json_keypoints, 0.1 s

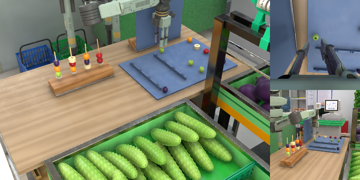R 502 285 84, 0 -1 -100, 93 37 0, 36. Base. Camera 1928 -240 934, -76 21 -61, 27 96 -1
{"arm": {"points": [501.9, 286.7, 204.2, 476.0, 274.6, 84.4, 527.9, 295.1, 84.1]}, "base": [0.0, 0.0, 0.000]}

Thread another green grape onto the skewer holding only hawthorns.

{"arm": {"points": [498.7, 297.2, 200.2, 473.2, 286.3, 80.2, 525.1, 306.9, 80.3]}, "base": [-0.1, 0.0, 0.000]}
